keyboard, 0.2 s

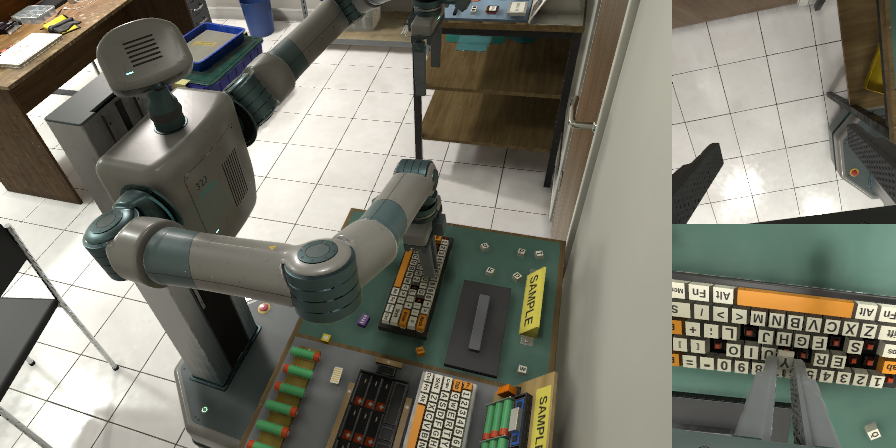R 91 919 759, 10 99 -4, 37 0 93, 14. L 144 704 1206, 0 100 0, -38 0 -93, 128. Base. Camera 972, -9 70 71, 99 13 0

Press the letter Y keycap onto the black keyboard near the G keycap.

R> s1 x3
